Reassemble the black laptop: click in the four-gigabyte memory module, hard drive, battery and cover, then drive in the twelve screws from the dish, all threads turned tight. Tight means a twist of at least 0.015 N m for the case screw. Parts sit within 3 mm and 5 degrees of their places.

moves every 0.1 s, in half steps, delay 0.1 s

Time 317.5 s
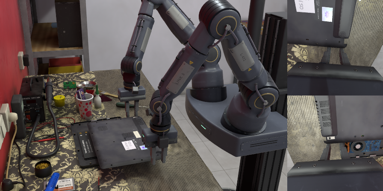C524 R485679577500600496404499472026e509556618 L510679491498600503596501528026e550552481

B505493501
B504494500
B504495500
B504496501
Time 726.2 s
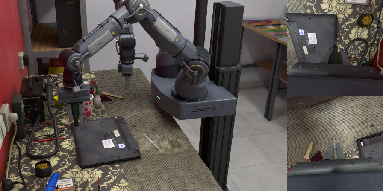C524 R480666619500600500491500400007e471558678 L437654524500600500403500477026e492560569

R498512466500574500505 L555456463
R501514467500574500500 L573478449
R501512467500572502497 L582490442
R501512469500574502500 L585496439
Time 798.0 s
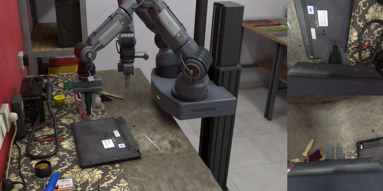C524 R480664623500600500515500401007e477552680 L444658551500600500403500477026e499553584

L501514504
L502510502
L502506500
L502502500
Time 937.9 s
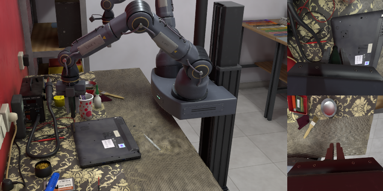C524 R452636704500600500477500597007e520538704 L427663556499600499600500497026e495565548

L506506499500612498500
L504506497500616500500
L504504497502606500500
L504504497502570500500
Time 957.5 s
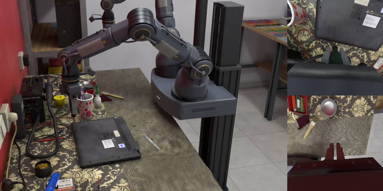C524 R452636704500600500477500597007e520538704 L428660554500600500553500415026e498567540

L505486483500398500500
L505492483500394500500
L505494483500394500500
L507494481500394500500
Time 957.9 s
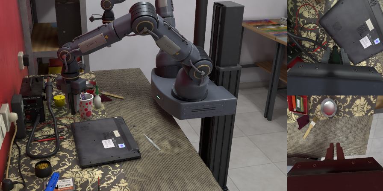C524 R452636704500600500477500597007e520538704 L429658551500600500596500473026e499563543

L507496481500392500500
L507498481500392500500
L505498481500394500500
L507498479500392500500
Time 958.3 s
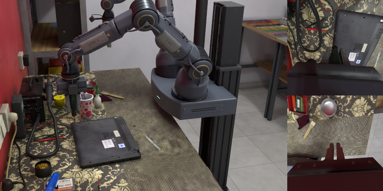C524 R452636704500600500477500597007e520538704 L430657547500600500586500551026e499561547

L507498479500394500500
L507498479498392500500
L507498479498394500500
L509500478500394500500
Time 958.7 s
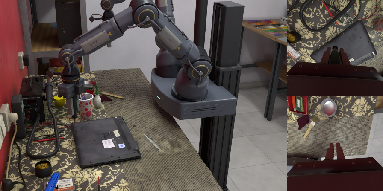C524 R452636704500600500477500597007e520538704 L431657543500600500533500595026e499560550

L509500478500394500500
L509498478500394500500e492498526
L509498478500394500500
L511500478500394500500
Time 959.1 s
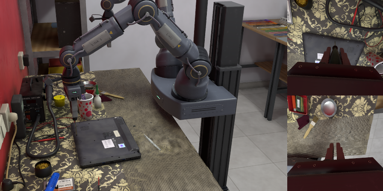C524 R452637704500600500477500597007e520538704 L432657537500600500447500585026e497559555

L513500480500392500500
L511500480500394500500
L511498480498394500500
L511498480498394500500
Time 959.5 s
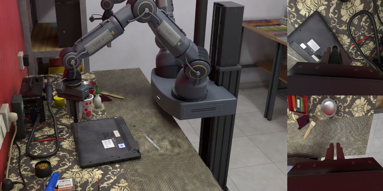C524 R452636704500600500477500597007e520538704 L434658533500600500402500520026e496558560

L511500482500394502500
L511500482500392502500
L511500482500392500500
L511500482500392500500
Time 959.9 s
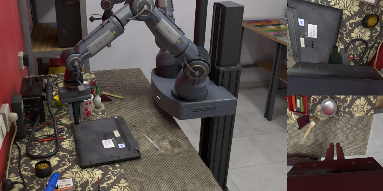C524 R452636704500600500477500597007e520538704 L436658529500600500417500444026e494559564

L511500482500394500500
L510498484500400500500
L508498487500414500500
L507498493498450500500
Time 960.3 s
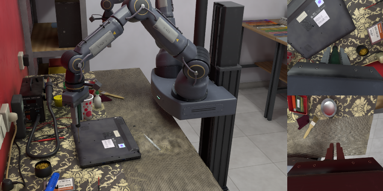C524 R452636704500600500477500597007e520538704 L438658525500600500472500404026e492561567

L504498497498484500500
L502500500500498500500
hold
hold
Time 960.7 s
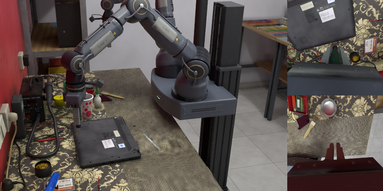C524 R452636704500600500477500597007e520538704 L438658524500600500494500400026e491561569

hold
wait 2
L500510500500488500500
L498520500500478500500
L496522501500474500500
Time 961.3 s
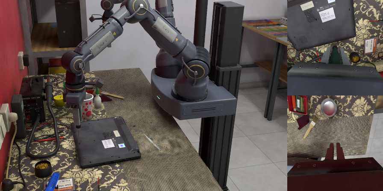C524 R452636704500600500477500597007e520538704 L438660525500600500500500400026e489563569

L498516500500476502500
L500512500500486502500
L502510500500502500500
L502506500500546500500
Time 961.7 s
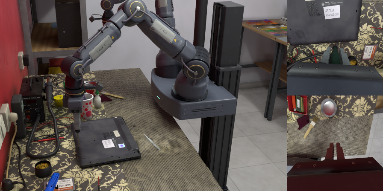C524 R452636704500600500477500597007e520538704 L437663525500600500513500401026e488565570

L504504497500588500500
L502504498500608500500
L502504498502614500500
L500504498502614500500
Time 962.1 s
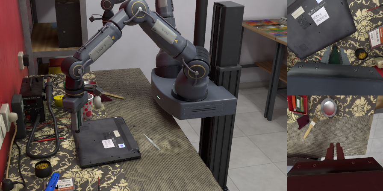C524 R452637704500600500477500597007e520538704 L437663524500600499452499412026e491563563

L500504498500612500500
L500506500500616500500
L500504500500612500500
L500504500502616498500
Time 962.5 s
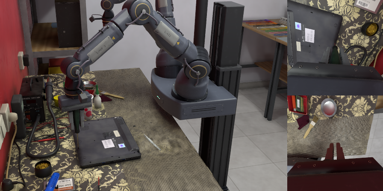C524 R452637704500600500477500597007e520538704 L437663524500600499406499466026e493562558

L500504500502614498500
L500506502502614500500
L502504502500614500500
L503506504500612500500
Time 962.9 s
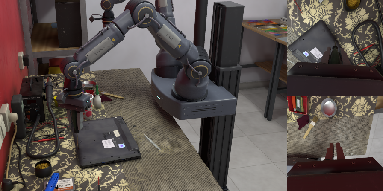C524 R452636704500600500477500597007e520538704 L436663524500600500417500557026e497562549

L502506502502612500500
L503506504502614498500
L503506504500616498500
L505506503500614500500
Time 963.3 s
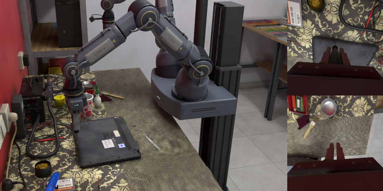C524 R452636704500600500477500597007e520538704 L435663525500600500486500599026e499563543

L505506503502614500500
L505506503500616500500
L507506503500612500500
L506506501500612498500
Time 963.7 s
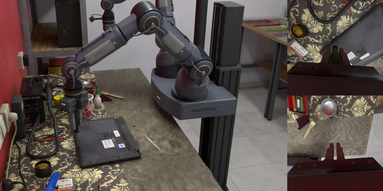C524 R452636704500600500477500597007e520538704 L436663525499600499565501576026e502564538

L506506501500612498500
L506506501502612498500
L508506499502614500500
L508506499500612500500
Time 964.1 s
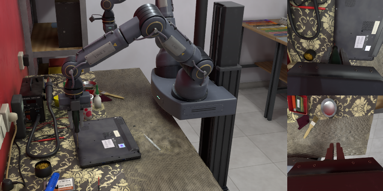C524 R452636704500600500477500597007e520538704 L436663525500600500600500504026e505566532

L508506499500612500500
L506506499500614498500
L506506497500606498500
L506506497500568500500
